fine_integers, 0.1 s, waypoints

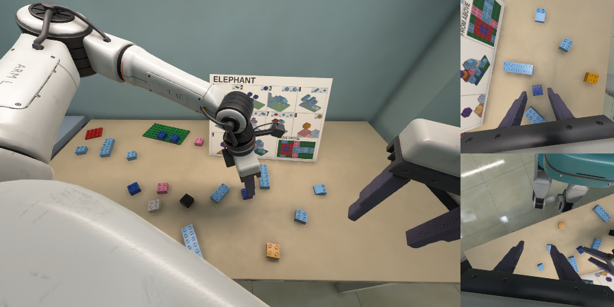R 350 -120 233, 0 0 -100, 0 100 0, 70. L 410 137 71, 12 -12 -99, -72 -70 0, 54. Base. Head 30 47. Camera 139 40 502, 60 34 -73, 50 -87 0
34950,-11986,23333,7,31411,32,7013,41038,13749,7140,28251,-11985,2422,5445,0,0,0,5243,8127

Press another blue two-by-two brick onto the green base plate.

35006,-11894,23298,-1,31414,10,7013,41071,13650,6817,28212,-11968,2458,5498,7,-5,-6,5164,8128
